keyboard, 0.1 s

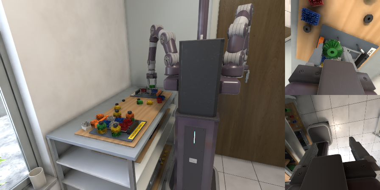R 737 303 1156, 0 100 0, 93 0 -38, 94. L 73 369 1385, 0 100 -1, -98 0 21, 54. Base. Camera 494, -2 31 95, 100 5 0

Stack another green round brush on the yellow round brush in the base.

L> d6 f1 w22 x6
